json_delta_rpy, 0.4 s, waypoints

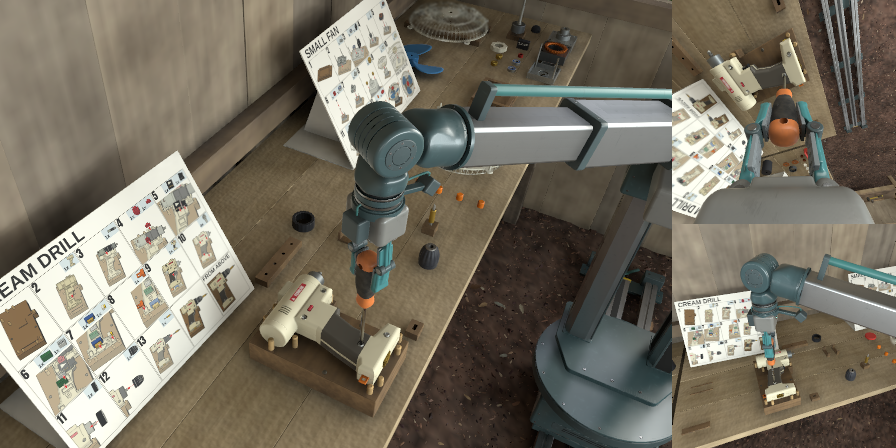R 750 -495 258, 0 0 -100, 39 92 0, 31. Base. Camera 1345 -275 920, -67 -31 -67, -46 89 5

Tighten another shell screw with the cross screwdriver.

{"arm": {"position": {"x": 0.0, "y": 0.0, "z": 4.0}, "rotation": {"roll": 0.0, "pitch": 0.0, "yaw": 1.6}, "grip": 0.23}, "base": {"forward": 0.1, "left": 0.0, "turn_left": 0.0}}
